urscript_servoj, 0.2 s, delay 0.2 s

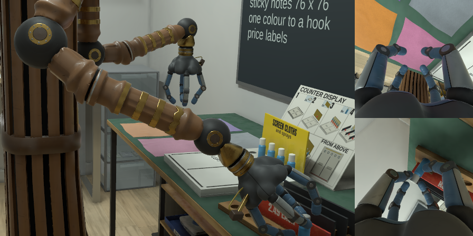R joints -27 -40 42 98 18 -18 -78, 402 -606 90, 71 -29 -64, 38 92 0, 29, tips 0 -17 179, 45 0 179, 0 31 179, -32 0 179. L joints 9 -6 4 114 0 -108 152, 470 330 178, 0 0 -100, 97 -26 0, 60, tips 0 40 179, 40 0 179, 0 -40 179, -40 0 179. Torso joints 642. Base. Camera -239 -1459 548, 35 91 -23, 94 -35 4
servoj([-0.4731, -0.7029, 0.7345, 1.7084, 0.3182, -0.3209, -1.3642]) # right
rq_move(218) # right
set_thumb([0.000, -0.017, 0.179]) # right
set_index([0.045, 0.000, 0.179]) # right
set_middle([0.000, 0.031, 0.179]) # right
set_ring([-0.032, 0.000, 0.179]) # right
servoj([0.1519, -0.1076, 0.0685, 1.9972, 0.0070, -1.8867, 2.6610]) # left
rq_move(177) # left
set_thumb([0.000, 0.040, 0.179]) # left
set_index([0.040, 0.000, 0.179]) # left
set_middle([0.000, -0.040, 0.179]) # left
set_ring([-0.040, 0.000, 0.179]) # left
set_torso([0.642])
set_base([0.000, 0.000, 0.0000])

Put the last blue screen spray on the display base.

rq_move(231) # right
set_thumb([0.000, -0.010, 0.177]) # right
set_index([0.044, 0.000, 0.179]) # right
set_middle([0.000, 0.028, 0.179]) # right
set_ring([-0.032, 0.000, 0.178]) # right
rq_move(176) # left
